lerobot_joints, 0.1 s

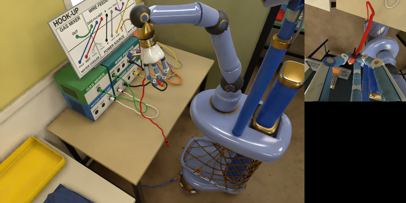R joints -10 18 48 66 5 107 163, 292 316 1309, -31 8 -95, -25 -97 0, 9, tips 0 -19 149, 7 7 146, -3 8 145. Torso joints 576. Base. Camera -29 849 1911, 36 -53 -76, -85 -52 -4
{"j1.pos": -9.9, "j2.pos": 18.1, "j3.pos": 48.2, "j4.pos": 66.2, "j5.pos": 4.8, "j6.pos": 107.4, "j7.pos": 162.9, "grip.pos": 6, "thumb_x.pos": 0.0, "thumb_y.pos": -19.2, "thumb_z.pos": 149.4, "index_x.pos": 7.0, "index_y.pos": 6.5, "index_z.pos": 146.1, "middle_x.pos": -2.7, "middle_y.pos": 7.7, "middle_z.pos": 145.5, "t1.pos": 576.4, "forward.pos": 0.0, "left.pos": 0.0, "turn_left.pos": 0.0}

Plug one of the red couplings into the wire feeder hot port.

{"j1.pos": -14.1, "j2.pos": 15.2, "j3.pos": 49.0, "j4.pos": 66.4, "j5.pos": 2.4, "j6.pos": 106.7, "j7.pos": 165.3, "grip.pos": 29, "thumb_x.pos": 0.0, "thumb_y.pos": 18.6, "thumb_z.pos": 125.9, "index_x.pos": -26.4, "index_y.pos": -22.3, "index_z.pos": 105.2, "middle_x.pos": 28.6, "middle_y.pos": -16.3, "middle_z.pos": 110.3, "t1.pos": 576.4, "forward.pos": 0.0, "left.pos": -0.2, "turn_left.pos": 0.0}
